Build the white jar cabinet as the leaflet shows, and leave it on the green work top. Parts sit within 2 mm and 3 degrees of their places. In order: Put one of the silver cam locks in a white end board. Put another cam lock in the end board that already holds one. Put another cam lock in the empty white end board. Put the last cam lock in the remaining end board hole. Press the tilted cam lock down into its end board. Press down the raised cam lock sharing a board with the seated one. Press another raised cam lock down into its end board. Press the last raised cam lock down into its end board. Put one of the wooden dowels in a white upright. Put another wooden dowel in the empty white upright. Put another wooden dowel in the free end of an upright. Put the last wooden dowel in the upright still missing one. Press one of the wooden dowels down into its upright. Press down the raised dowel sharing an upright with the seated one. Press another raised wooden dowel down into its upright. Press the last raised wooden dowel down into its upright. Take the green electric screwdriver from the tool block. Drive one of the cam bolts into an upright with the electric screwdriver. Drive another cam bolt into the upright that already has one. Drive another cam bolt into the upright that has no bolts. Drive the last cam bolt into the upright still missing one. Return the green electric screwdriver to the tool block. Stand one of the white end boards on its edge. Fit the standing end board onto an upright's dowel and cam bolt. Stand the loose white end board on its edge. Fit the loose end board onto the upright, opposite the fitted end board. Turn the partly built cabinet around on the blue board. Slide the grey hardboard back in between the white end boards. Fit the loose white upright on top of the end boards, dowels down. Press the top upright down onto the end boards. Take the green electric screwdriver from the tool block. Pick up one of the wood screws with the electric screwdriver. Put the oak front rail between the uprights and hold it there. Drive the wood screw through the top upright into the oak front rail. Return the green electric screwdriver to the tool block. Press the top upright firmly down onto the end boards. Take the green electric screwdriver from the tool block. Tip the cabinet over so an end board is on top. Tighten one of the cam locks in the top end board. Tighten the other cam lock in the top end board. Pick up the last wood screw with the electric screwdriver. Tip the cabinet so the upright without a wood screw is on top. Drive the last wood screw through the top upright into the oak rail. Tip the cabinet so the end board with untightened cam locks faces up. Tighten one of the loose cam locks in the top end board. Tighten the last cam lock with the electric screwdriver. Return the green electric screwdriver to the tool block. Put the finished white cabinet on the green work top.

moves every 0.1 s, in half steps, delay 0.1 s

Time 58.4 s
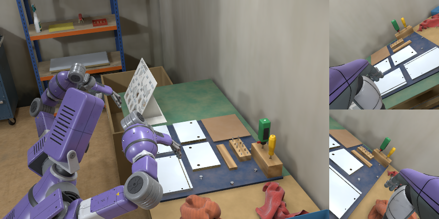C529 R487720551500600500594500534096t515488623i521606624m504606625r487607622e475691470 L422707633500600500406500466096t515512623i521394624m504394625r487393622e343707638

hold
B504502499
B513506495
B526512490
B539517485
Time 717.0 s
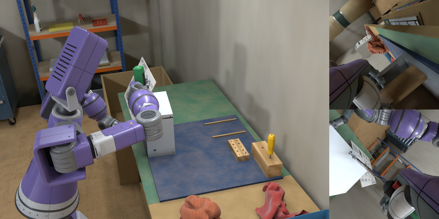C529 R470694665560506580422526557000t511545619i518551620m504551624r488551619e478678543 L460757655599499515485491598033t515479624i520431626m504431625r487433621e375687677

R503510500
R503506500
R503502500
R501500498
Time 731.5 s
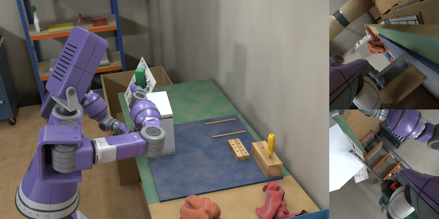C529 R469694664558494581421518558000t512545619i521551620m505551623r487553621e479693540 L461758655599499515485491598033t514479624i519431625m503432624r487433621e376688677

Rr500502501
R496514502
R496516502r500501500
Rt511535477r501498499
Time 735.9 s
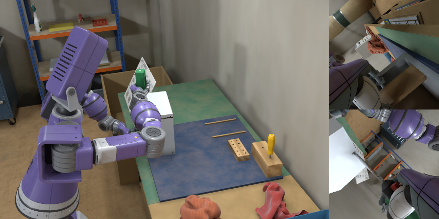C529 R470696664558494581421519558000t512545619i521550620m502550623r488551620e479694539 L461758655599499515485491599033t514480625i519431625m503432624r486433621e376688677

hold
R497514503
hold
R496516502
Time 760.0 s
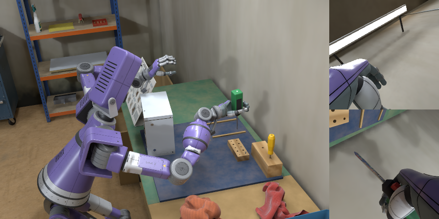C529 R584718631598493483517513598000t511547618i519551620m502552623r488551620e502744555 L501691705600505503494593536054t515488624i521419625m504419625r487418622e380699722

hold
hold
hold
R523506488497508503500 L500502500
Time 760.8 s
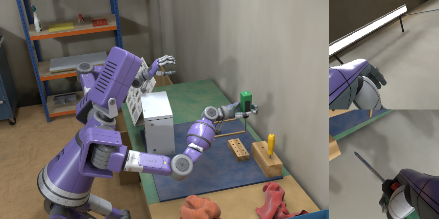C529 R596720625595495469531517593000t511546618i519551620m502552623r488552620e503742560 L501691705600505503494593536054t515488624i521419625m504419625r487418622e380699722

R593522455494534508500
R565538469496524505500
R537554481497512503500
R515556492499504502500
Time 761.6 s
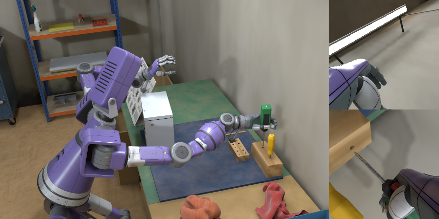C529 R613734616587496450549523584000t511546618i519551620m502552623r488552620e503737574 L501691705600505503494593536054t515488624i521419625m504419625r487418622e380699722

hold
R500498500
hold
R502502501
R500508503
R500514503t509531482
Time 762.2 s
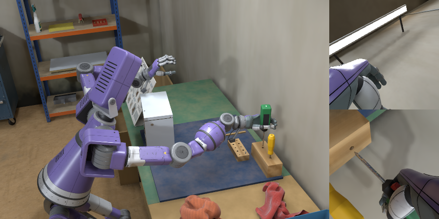C529 R613735616586497450549523584000t511546618i519551620m502552623r488552620e503737575 L501691705600505503494593536054t515488624i521419625m504419625r487418622e380699722

R500516503
R500518500501500498500
R500518500
R501514498
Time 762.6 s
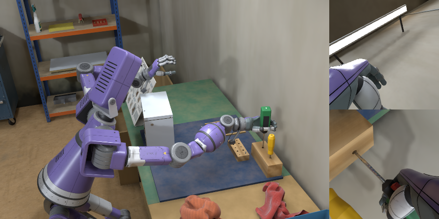C529 R613738617586497450550522584000t511546618i519551620m502552623r488552620e502738575 L501691705600505503494593536054t515488624i521419625m504419625r487418622e380699722

R500506500
hold
hold
hold
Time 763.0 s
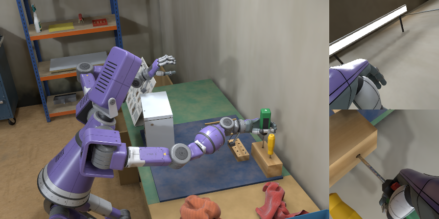C529 R613740617587496450550522584000t511546619i519551620m502552623r488552620e502739575 L501691705600505503494593536054t515488624i521419625m504419625r487418622e380699722

hold
hold
R498494499
hold
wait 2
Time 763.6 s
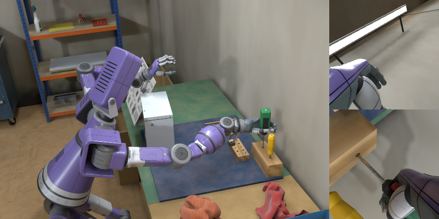C529 R613740616586496450550522584000t511546619i519551620m502552623r488552620e502739575 L501691705600505503494593536054t515488624i521419625m504419625r487418622e380699722

R499520502
R500540500
R498552499
R498548499
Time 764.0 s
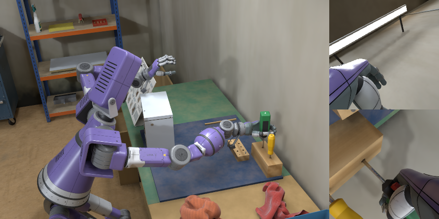C529 R613745616586496450550522584000t511546619i519551620m502552623r488552620e501741575 L501691705600505503494593536054t515488624i521419625m504419625r487418622e380699722

R500538500
R500526500t506523488i501489495m502492496
R500512500t502508497i500496499m501497499r500499500
Rt500499500i500501500m500501500r500501500
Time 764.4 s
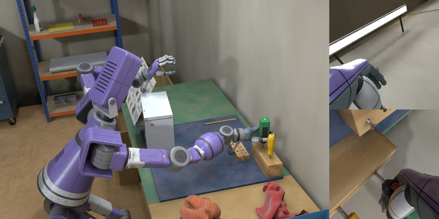C529 R613752616586496450550522584000t512546619i522550620m502552623r488552620e500744577 L501691705600505503494593536054t515488624i521419625m504419625r487418622e380699722

R498500499499500502500t499499500m499502500r500502500
Rt499499500i499502500m499502500r500502500
R500498500t500499500i499502500m500502500r500502500
Rt500493501i499507501m500507500r500507500
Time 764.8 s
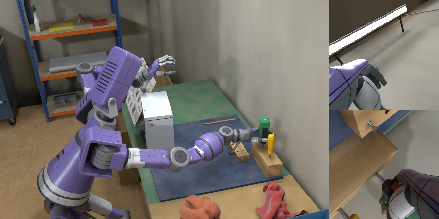C529 R613753616586496450550522584000t511543619i520554620m501555624r488555621e500744577 L501691705600505503494593536054t515488624i521419625m504419625r487418622e380699722

Rt502481504i500520504m500516500r499516501
Rt503474504i500528504m501520500
Rt503482503i501529503m501514501r500509500
Rt502492502i502518501m502506502r501507500
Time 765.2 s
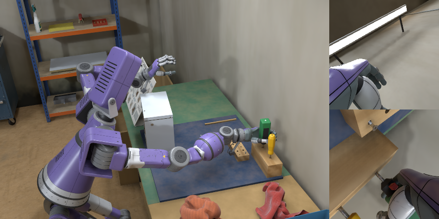C529 R613752616587496450550522584036t513523623i520576625m502572624r487569622e500744577 L501691705600505503494593536054t515488624i521419625m504419625r487418622e380699722

Ri501500501
Rt501497501i501495501m501503501r500508500
R502502501t500491500i500499500m501509500r500511500
R503502505t500489500i500505500m500511500r500512500
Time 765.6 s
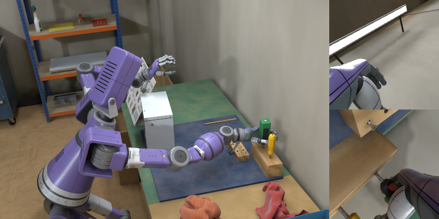C529 R613752616586496450550522584046t515519624i521583626m504576626r488575621e500744577 L501691705600505503494593536054t515488624i521419625m504419625r487418622e380699722

R505500507t500491500i500504500
R503500505i500501500
hold
hold
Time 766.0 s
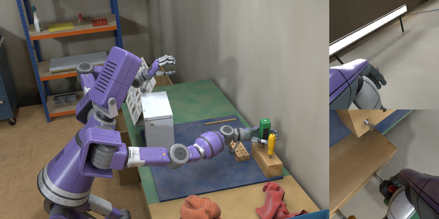C529 R614752618586496450550522584064t515508625i521587626m504586626r488587621e500742579 L501691705600505503494593536054t515488624i521419625m504419625r487418622e380699722

hold
R477498515
R453496528
R432496537
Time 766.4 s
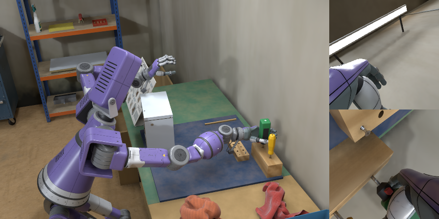C529 R611752620587497450549522584064t515507625i521587626m504586626r488587621e500743578 L501691705600505503494593536054t515488624i521419625m504419625r487418622e380699722

R427494540
R430494540e489528491
R445496532e493518496
R470498517
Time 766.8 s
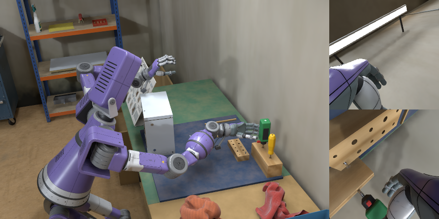C529 R596751628587497450549522584064t515507625i521587626m504586626r488587621e497751575 L501691705600505503494593536054t515488624i521419625m504419625r487418622e380699722

hold
hold
R500500500
R500498500
R500492500e496496505 L498492499501500498500e500496500
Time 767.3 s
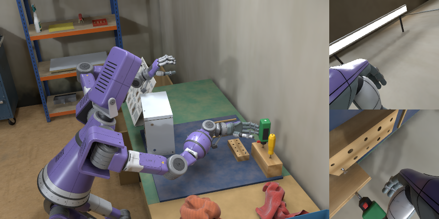C529 R594751629586497450550522584064t515507625i521587626m504586626r488587621e497753574 L501691705600505503494593536054t515488624i521419625m504419625r487418622e380699722

R502478501e492488509 L498480499e499488502
R500464500501500498500e490476512 L497466500e499476502
R500454500e488464511 L497456500e497468503
R500442500e489454509 L498444499e497462503
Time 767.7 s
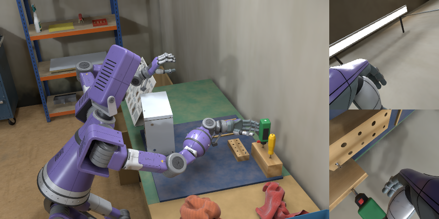C529 R594747629586496450550522584064t515507625i521587626m504586626r488587621e496750576 L501687705600504503495593536054t515488624i521419625m504419625r487418622e379697722

R500442500e492452509 L500444500500500500500e499464502
R500448500498500499500e491454508 L500450500e499464502
R499452502e491452508 L497454500e497466503
R500456500e489452507 L497456500500500497500e499466504
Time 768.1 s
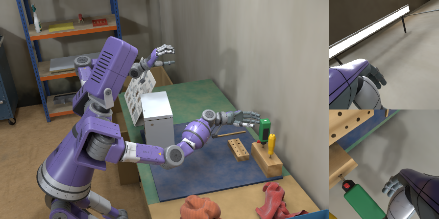C529 R594734629586496450550521584064t515507625i521587626m504586626r488587621e494740578 L500675705600504503495593536054t515488624i521419625m504419625r487418622e379689722

R500454500e489450507 L498454499e500466503
R500456500501500498500e488450508 L500458500e499466504
R498452499e488444508 L498454499e497466503
R497454500e487440510 L498456499e497464503
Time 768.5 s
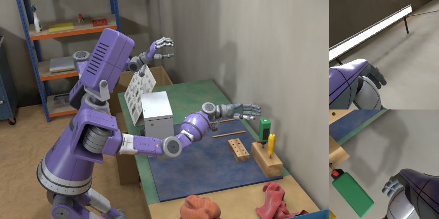C529 R594724629586495450550521584064t515507625i521587626m504586626r488587621e491730579 L500665704600503503496593536054t515488624i521419625m504419625r487418622e379682723

R500454500e484436513 L499456502e499464504
R500458500e482434516 L499456502e499466504
R500456500e480428517 L500456500e499468504
R500464500e478424520 L503462500e502472504
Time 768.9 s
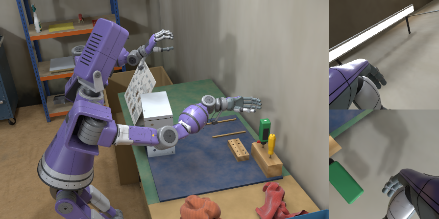C529 R594714629586495450550521584064t515507625i521587626m504586626r488587621e488717582 L500655704600503503496593536054t515488624i521419625m504419625r487418622e378674724

R500480500500500503500e473420527 L504474501500500503500e503478505
R502496501499500504500e473426532 L507488501e505486504
R502512501e484460523 L507504501499500504500
R500516500e495492509 L506508502
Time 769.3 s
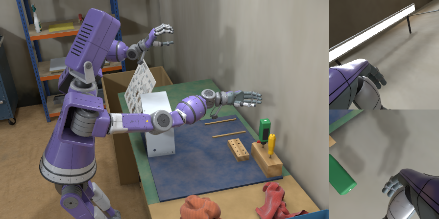C529 R594709629586495450550521584064t515507625i521587626m504586626r488587621e483700587 L500649704600504503496593537054t515488624i521419625m504419625r487418622e379670725

Re503504500
hold
hold
hold
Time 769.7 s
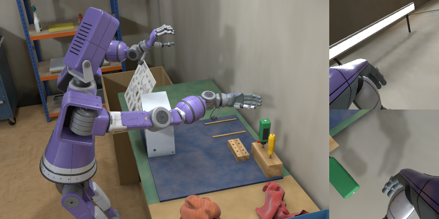C529 R594711629586496450550522584064t515507625i521587626m504586626r488587621e482699588 L501651705600505503494593536054t515488624i521419625m504419625r487418622e379670725

hold
Le502512501
hold
L498498499e500514503
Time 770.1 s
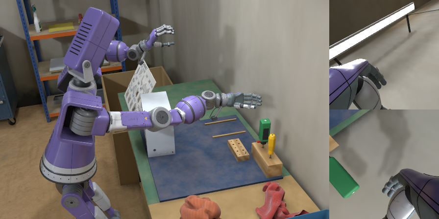C529 R594711629586496450550522584064t515507625i521587626m504586626r488587621e482699588 L501651705600505503494593536054t515488624i521419625m504419625r487418622e379671725

Le499512502
hold
hold
Le500508503
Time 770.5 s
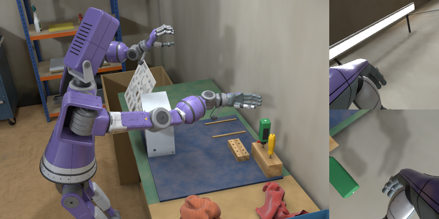C529 R594711629586496450550522584064t515507625i521587626m504586626r488587621e482700588 L501651705600505503494593536054t515488624i521419625m504419625r487418622e379673725

Re500494503
Re499492504 Le502514501
hold
hold
